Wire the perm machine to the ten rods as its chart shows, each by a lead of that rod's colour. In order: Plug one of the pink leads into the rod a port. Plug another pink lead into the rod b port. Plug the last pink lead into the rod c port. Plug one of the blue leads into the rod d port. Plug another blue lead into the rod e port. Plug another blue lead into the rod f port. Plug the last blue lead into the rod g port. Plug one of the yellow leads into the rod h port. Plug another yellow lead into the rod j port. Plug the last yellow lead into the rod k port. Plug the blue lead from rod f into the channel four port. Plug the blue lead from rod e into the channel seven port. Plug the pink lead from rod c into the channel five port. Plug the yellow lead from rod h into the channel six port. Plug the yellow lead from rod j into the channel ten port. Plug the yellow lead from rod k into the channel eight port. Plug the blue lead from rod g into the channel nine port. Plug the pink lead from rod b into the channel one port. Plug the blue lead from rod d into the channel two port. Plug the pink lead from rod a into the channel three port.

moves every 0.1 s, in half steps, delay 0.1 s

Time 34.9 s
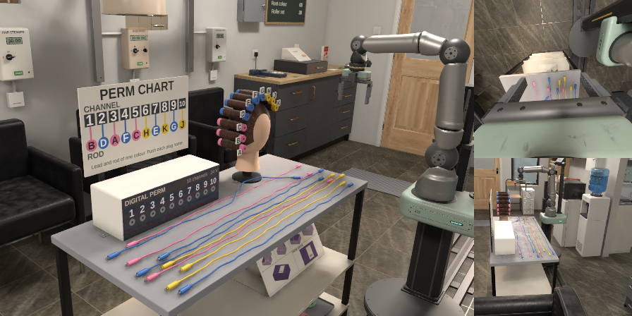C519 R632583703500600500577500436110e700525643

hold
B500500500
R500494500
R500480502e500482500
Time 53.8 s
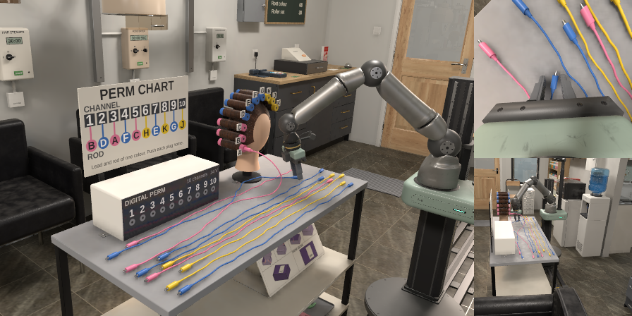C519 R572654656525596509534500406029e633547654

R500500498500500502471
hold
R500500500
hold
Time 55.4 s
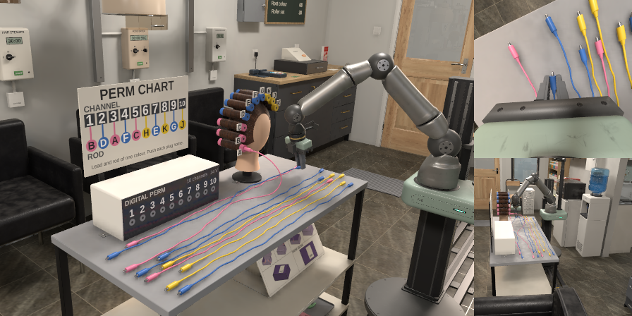C519 R577646666521597515559500419012e641539658

R512504532500478500500
R511508527500478500500
R510514521502482500500
R504522513502486500500
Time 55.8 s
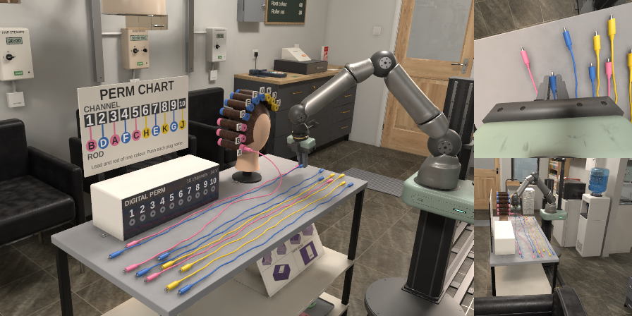C519 R579647672518597518572500430012e643538660

R501526508500490500500
R501526504500494500500
R500524500500496500500
R500514498500496500500
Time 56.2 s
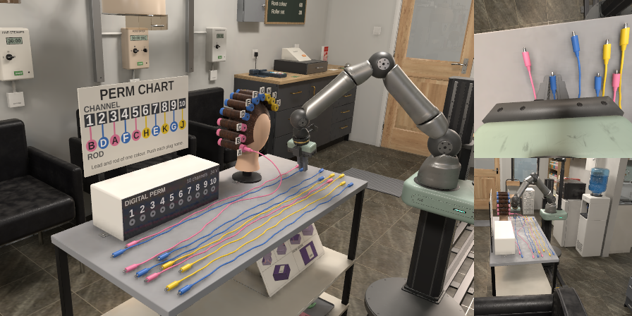C519 R580653674517597520576500435012e641540661

hold
hold
R500500500500500500513
hold
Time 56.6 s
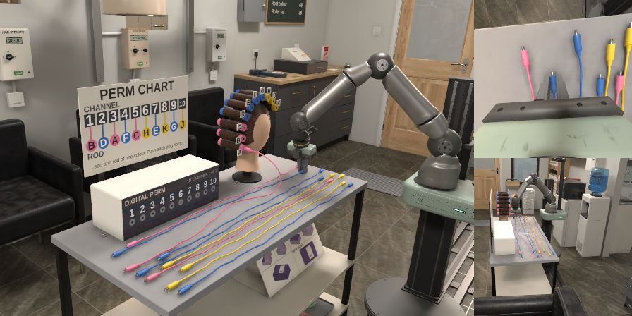C519 R580654674517597520577500436012e641540661

hold
hold
R500496500
R500482500
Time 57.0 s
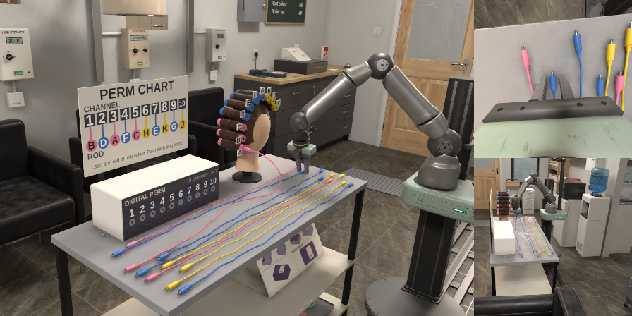C519 R580654674517597520577500437025e641540661

R500466500
R496462503505498495500
R491466508512496490500
R487476508518494487500
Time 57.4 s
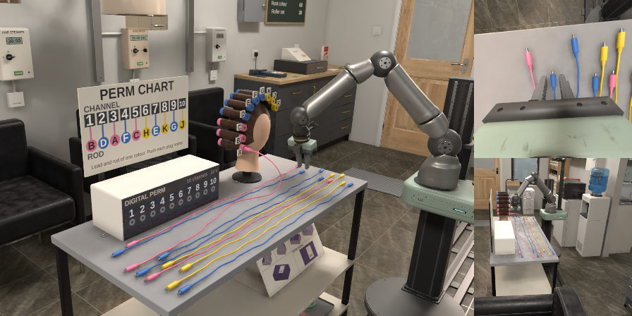C519 R579647674519596523578500437025e642539659

R486486511520492486500
R484494511522490484500
R484494511522490484500e467528484
R485494509522492484500
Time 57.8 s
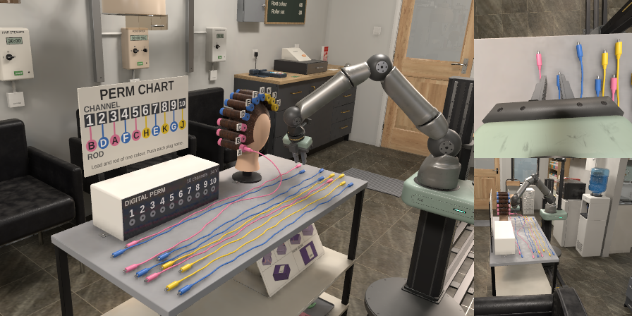C519 R576644676527588539582500443025e635544655

R485492509524492486500
R483494509524490486500
R486494511522490486500
R489494508517494491500
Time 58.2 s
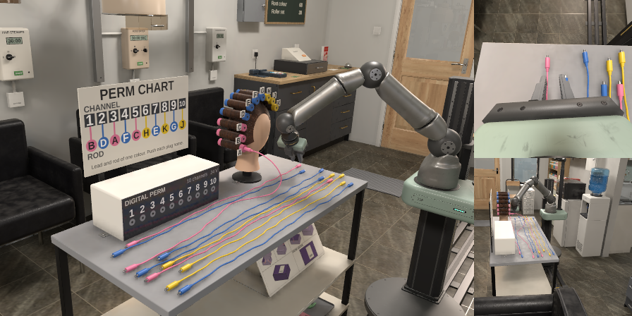C519 R572642678533577555585500448025e629550649

R492494503513496494500
R496498503
hold
hold
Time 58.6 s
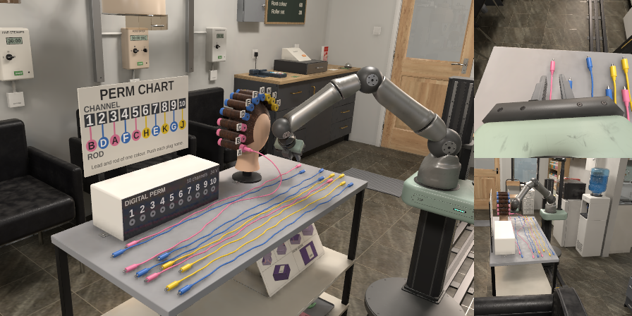C519 R571641679535571561587500450025e627552647

hold
R506508513
R513516526
R519522537
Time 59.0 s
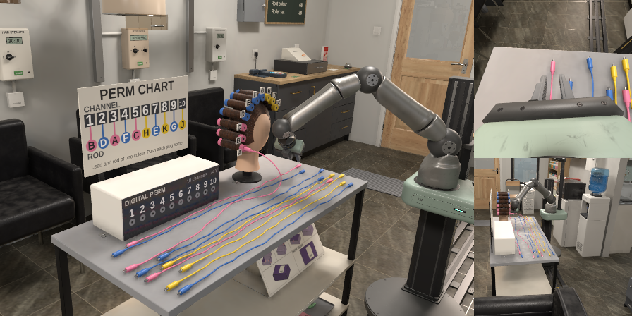C519 R572643681535571561587500450025e627552648

R523524541500502500500
R521524537
R515524528
R509522517
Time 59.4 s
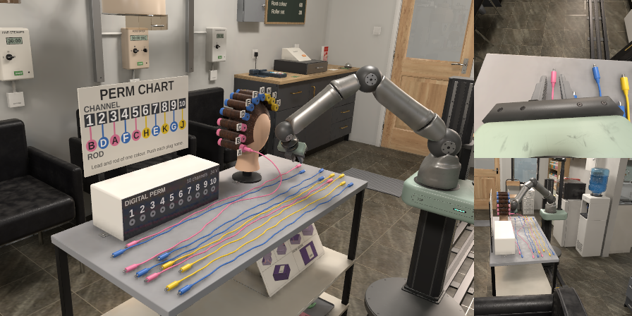C519 R576648689536571561586500450025e628552652

R506520509
R501518504
R500516502
hold
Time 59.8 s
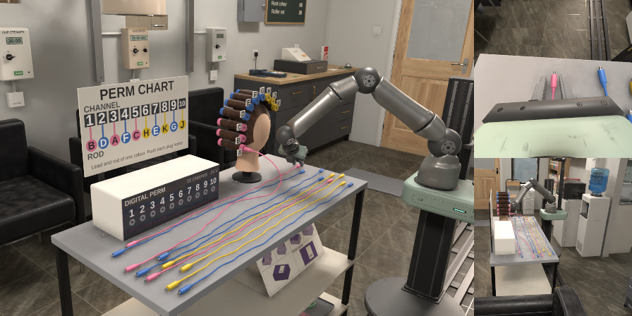C519 R577652691536571561586500450025e627554652

hold
R500500500500500500475
hold
hold
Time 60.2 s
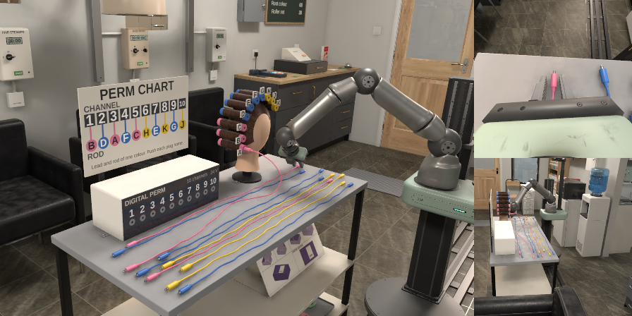C519 R578653691536571561586500450012e626554652

hold
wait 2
R498480498500494500500
R497458494500486500500e522470498
R493440485500478500500e533456492
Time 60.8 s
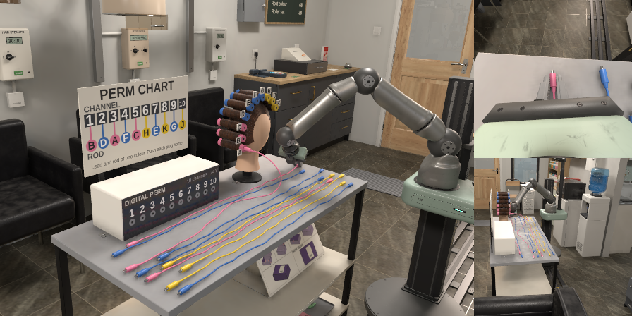C519 R577650691534571562588500452012e629551652

R485430474500472500500e540450483
R476428454500466500500e538454475
R469438438502464500500e531462470
R463450425502466500500
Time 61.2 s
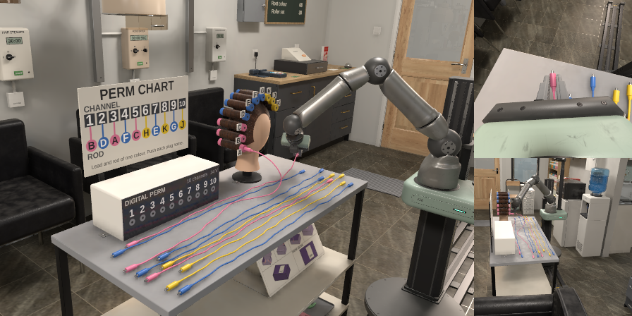C519 R573635683518571568597500474012e637541647

R457460416500466500500
R454466411500466500500
R454468411500468500500
R456468410500468500500
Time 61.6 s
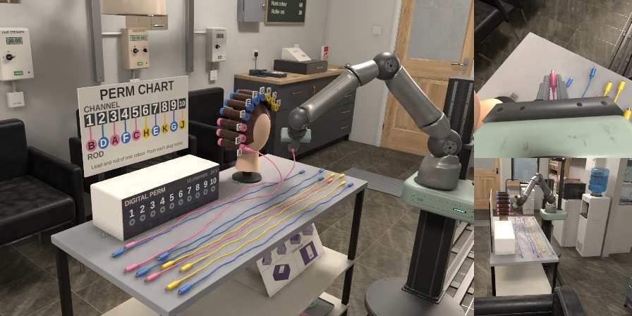C519 R564626664500570571600500500012e639538639

R456468410500466500500
R455466408500466500500e502500477
R455468408500466500500
R454468411500466500500
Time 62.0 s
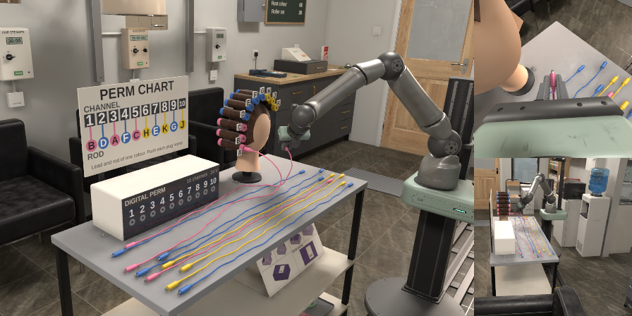C519 R554619644483571569597499525012e640538633

R453466409500466500500
R453468409500466500500
R455468408498466502500
R452468413498466502500
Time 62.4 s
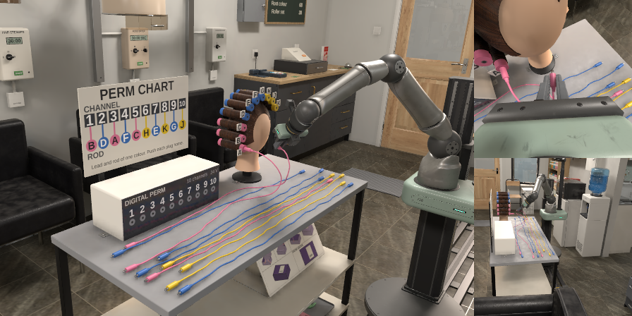C519 R543612624466571562587499549012e639539627

R450470424500466500500e488514488
R444478457500466500500
R440486492500468502500
R448492515500476502500
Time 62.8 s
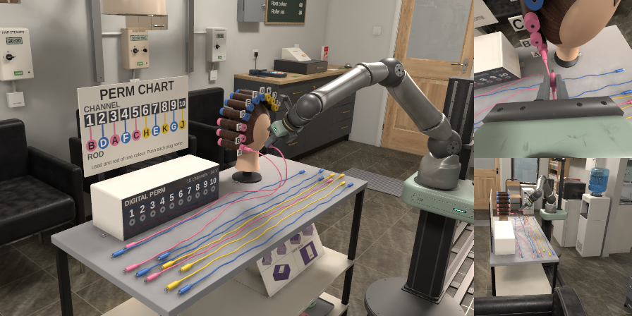C519 R532606611451571551572499570012e636542626

R463496521500484500500
R482500515498490500500
R495502507
hold
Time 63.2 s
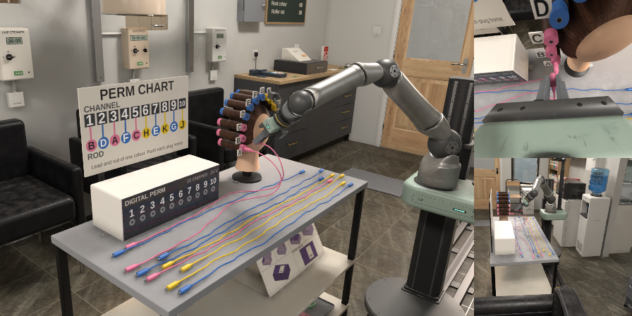C519 R525605614445571545564500577012e635543629

R500500500
R498500502
R488500510
R477500518500502500500
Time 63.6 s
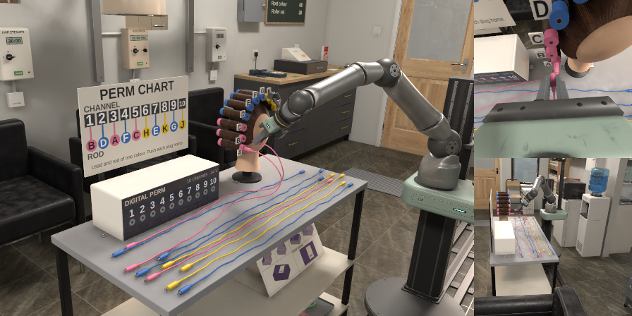C519 R524605615445571545564500577012e634543629

R474500523
R475498521
R481498518
R484500513
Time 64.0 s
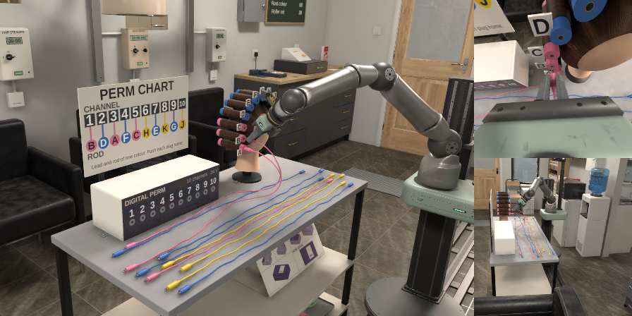C519 R519605619446571545564500577012e631547630

R488500510
R486498513
R484500513
R482500515
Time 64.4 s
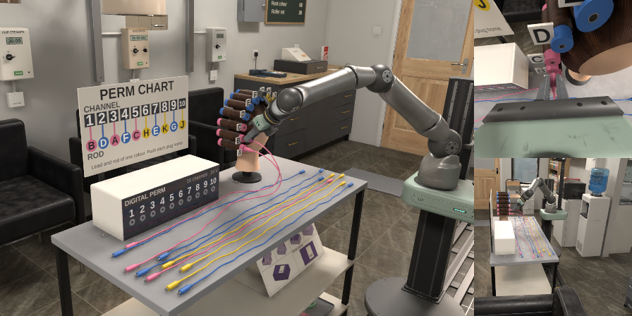C519 R517605621447572545564500577012e630549631

hold
hold
R496500503
R502500498
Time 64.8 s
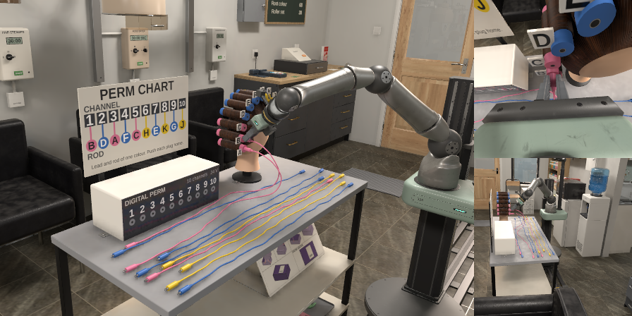C519 R516605621446571545564500577012e630549631

R504500497502500502500
hold
hold
R504498497500500500510
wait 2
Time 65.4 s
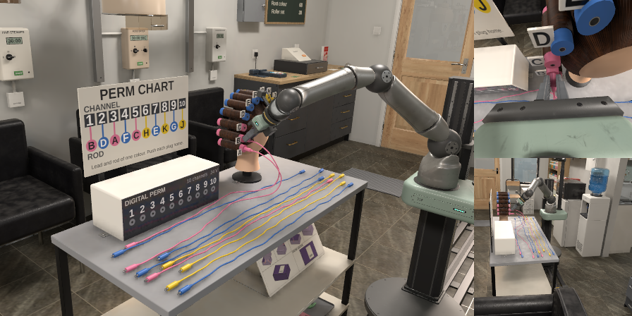C519 R516605621445570545564500577012e630548631

hold
hold
hold
R507494495
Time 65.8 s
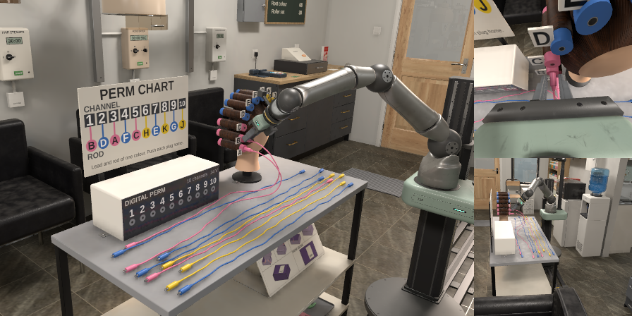C519 R517605621445570546564500577022e630548630

R518480485
R535466482500506500500
R554458486500514500500e530470497
R565466501500524500500e530470497
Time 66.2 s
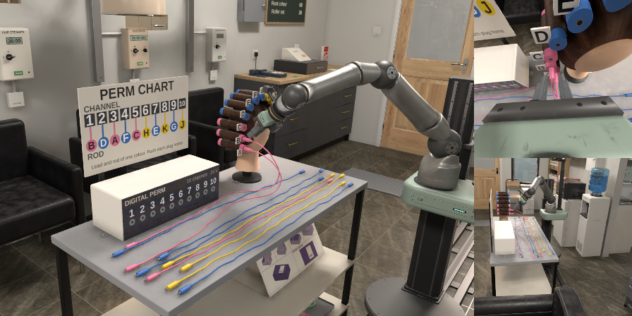C519 R524598618448570548568500574022e635543630

R566488519500532498500
R564510527500538498500
R562524528500540500500
R561534522500540500500
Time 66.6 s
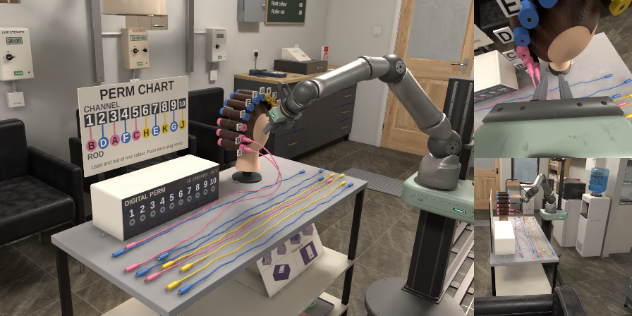C519 R539599622462571560585500553022e639539628

R559542522500540498500
R556544521500538498500
R556544519502538500500
R558544516502538500500
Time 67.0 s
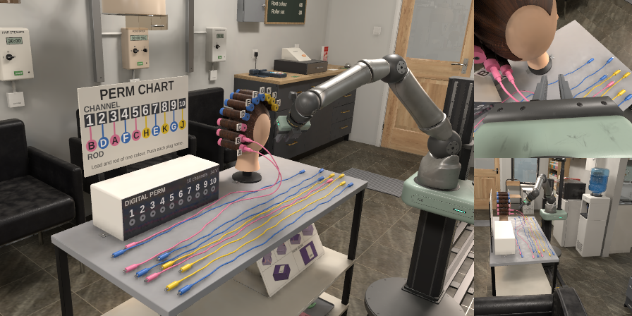C519 R551608627481570568596500527022e639539626

R558546516500538498500
R558546518500538498500
R556544517500538500500e489510508
R556544517500538500500
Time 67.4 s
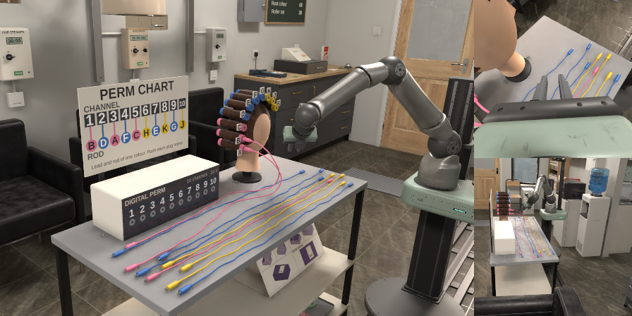C519 R564618630501570571600500498022e637541627

R558544518500538500500
R558544516500538500500
R558544516500538498500
R556544517500538498500
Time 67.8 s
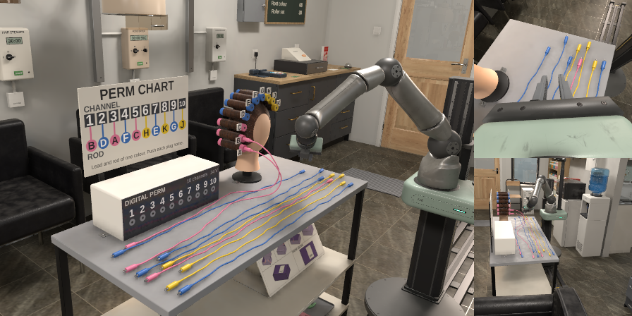C519 R577628634522570568595500469022e636542628

R555542515500538500500
R555542515498538500500
R553542515498536500500
R545534512500530500500
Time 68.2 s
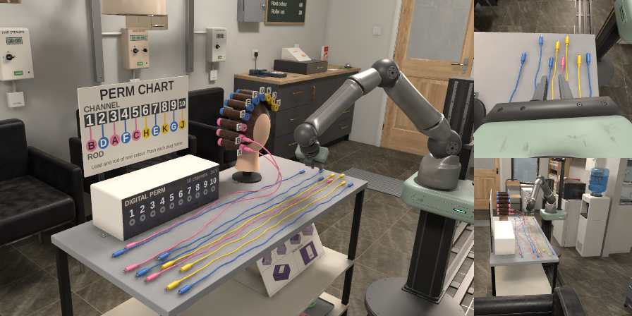C519 R589637638540571558582500443022e634543631

R532526509500522500500
R519516505500514498500
R509506503
R502500500500502500500
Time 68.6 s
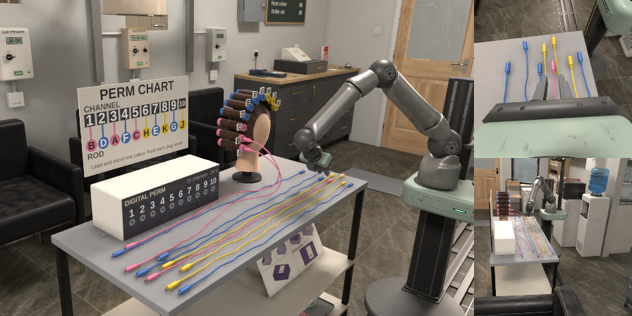C519 R594641639547570554575500434022e633544632

hold
hold
R508504513500498500478
R521508527
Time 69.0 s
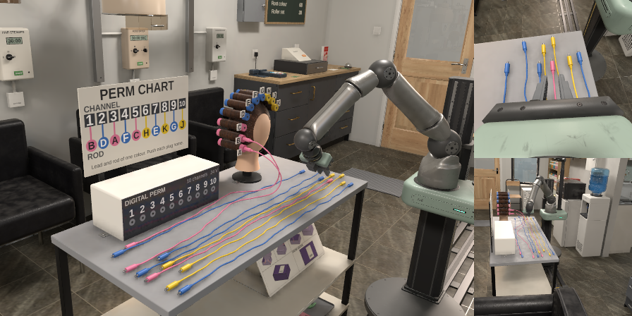C519 R595642640547570554575500434010e634544632

R532512541
R538516552e517480529
R543518557498498500500
R542518554
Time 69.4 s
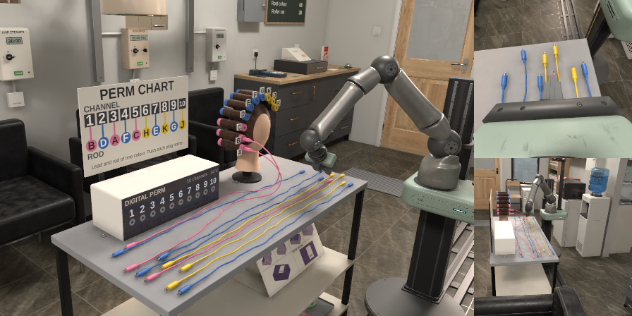C519 R603645651546571554576500435000e637540638

R534518541
R521518529
R511520516
R505522507
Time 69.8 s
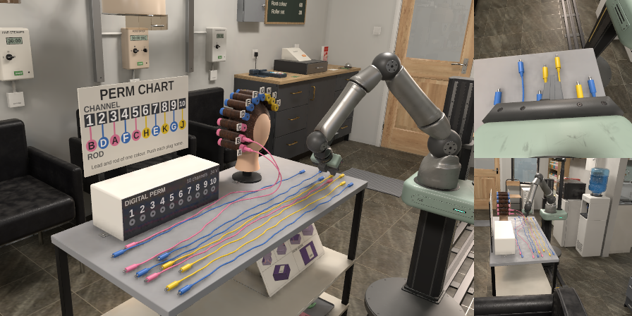C519 R608649658546571554576500435000e638539640

R502520502
R502518500
hold
hold
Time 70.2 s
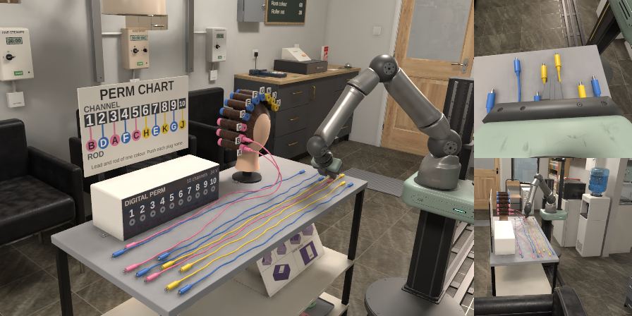C519 R609653658546571554576500435000e637541640

R502500498
R503500495500498500520
R503500495
hold
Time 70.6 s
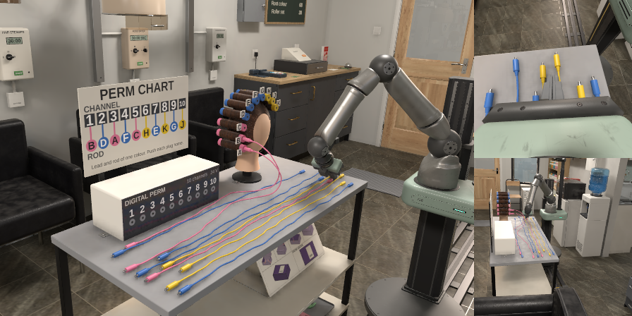C519 R609653657545571554577500436020e637540640

hold
R500500498
R492500491
R484500480
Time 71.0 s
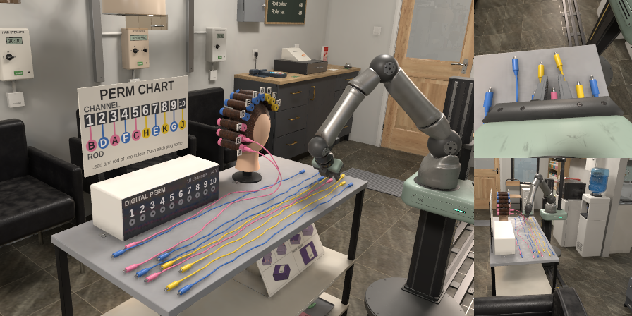C519 R609653656545571554577500436020e637541639

R479500475
R479500475
R480500477
R484500480
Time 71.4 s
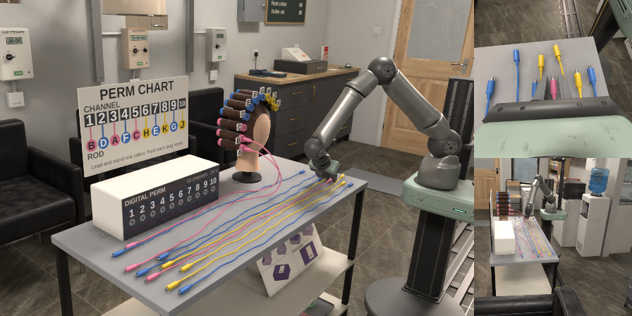C519 R604653651545571554577500436020e634543637

R492500489
R497500496
hold
R500500500500500500480
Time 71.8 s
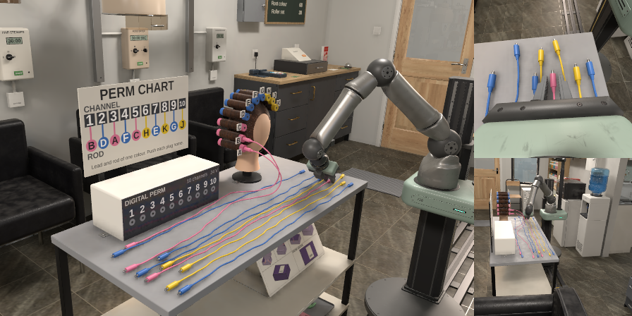C519 R603653650545571554577500436020e634544636

hold
hold
hold
hold
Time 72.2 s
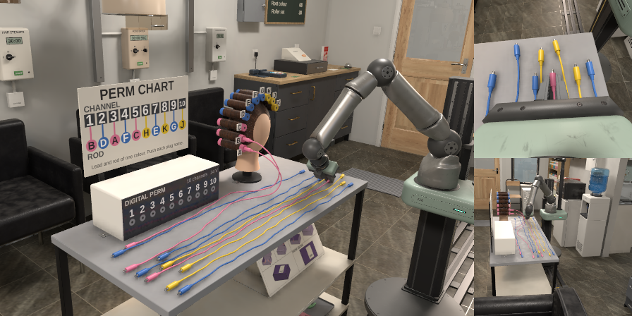C519 R603653650545571554577500436011e634544636

hold
R500482502500494500500
R498460500500484500500
R493436497500474502500e541460501
R486424492500468500500
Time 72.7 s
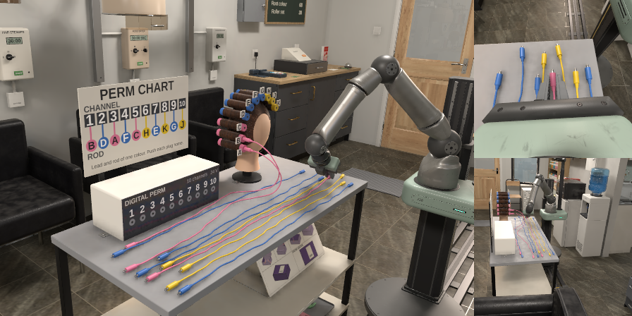C519 R602645649538571559584500445011e639538636

R475422486500464500500
R461428476502462500500
R448438469502462500500
R436446460500462500500
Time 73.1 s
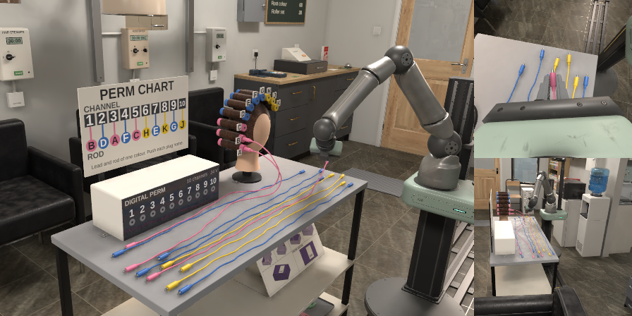C519 R592627643518571568597500474011e648531633

R427452454500462500500
R422454451500462500500
R422456451500462500500
R424458450500462502500
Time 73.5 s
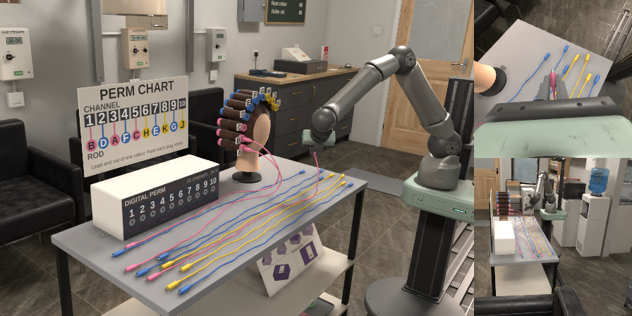C519 R578618634501571570600499500011e647532629

R422458451500462502500e490508490
R422456449500462502500e486510492
R422456451500462500500
R422456451500460500500
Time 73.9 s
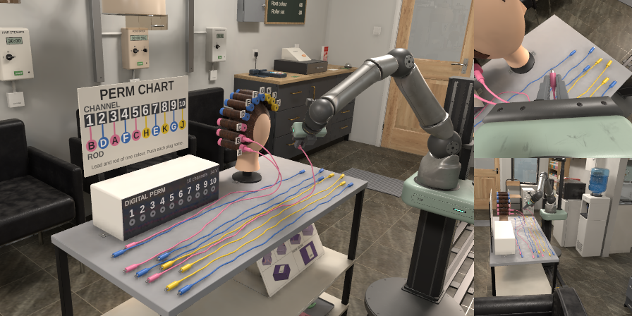C519 R560608623481571568596500528011e644535627

R422456451500460502500
R422458451500462502500
R421460453500462502500
R422464463500460502500
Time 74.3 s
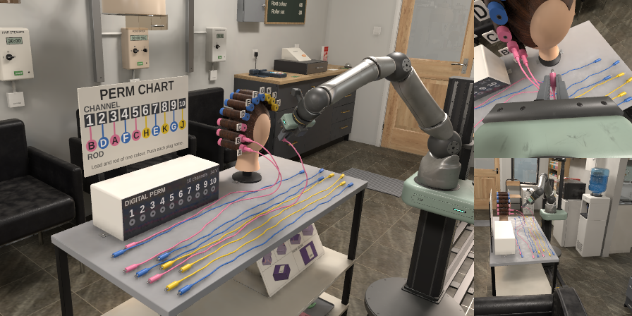C519 R543599612462571559584500555011e641538624

R425472487500462502500
R429482512498466500500
R443492524498472500500
R462498525500480502500e493504530
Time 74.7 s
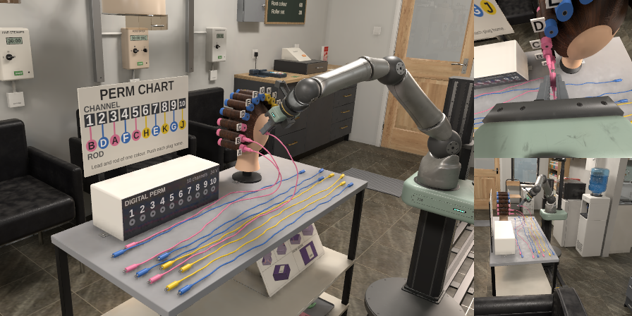C519 R528594612448571547567500574011e638540627

R482502515
R493502507
hold
hold
